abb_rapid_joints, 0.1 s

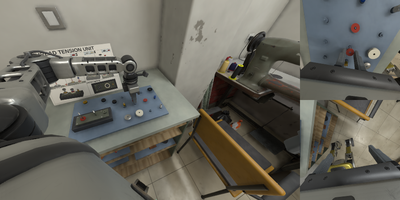R joints 131 57 -96 129 -55 98 -106, 282 -192 295, 0 0 -100, 0 -100 0, 110. L joints 76 66 -86 104 82 -83 0, 421 325 58, 0 0 -100, -62 -79 0, 25. Torso joints 434. Base. Head 30 45. Camera 111 40 460, 61 35 -71, 50 -87 0
T_ROB_R: MoveAbsJ [130.8,56.6,-95.8,129.2,-54.6,97.7,-106.2], vmax, fine, tool0;
T_ROB_R: g_MoveTo 110.0;
T_ROB_L: MoveAbsJ [76.1,66.2,-86.2,104.3,82.3,-82.7,0.3], vmax, fine, tool0;
T_ROB_L: g_MoveTo 24.6;
Set_torso [433.9];
Set_base [0.0,0.0,0.0];
Set_head [29.9,44.9];

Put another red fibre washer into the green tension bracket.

T_ROB_R: MoveAbsJ [130.9,56.6,-95.8,129.2,-54.6,97.7,-106.1], vmax, fine, tool0;
T_ROB_L: MoveAbsJ [77.5,71.7,-84.6,109.6,84.1,-85.2,0.0], vmax, fine, tool0;
T_ROB_L: g_MoveTo 11.8;
Set_base [0.0,0.1,0.0];
